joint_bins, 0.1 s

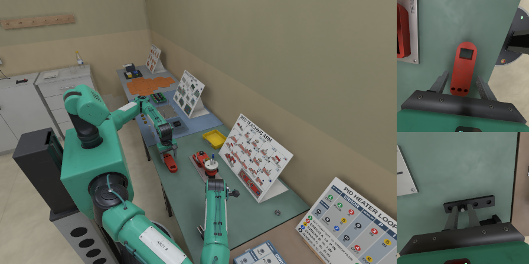R joints 76 65 -87 126 80 -86 -119, 450 -290 835, 0 0 -100, 0 -100 0, 23. L joints 78 50 -89 136 79 -90 -3, 383 177 851, 0 0 -100, -100 -2 0, 68. Torso joints 559. Base. Camera 183 -775 1713, 32 75 -58, 91 -42 -4

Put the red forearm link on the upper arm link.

128 128 128 128 128 128 128 53 128 128 128 128 128 128 128 158 128 128 128 128
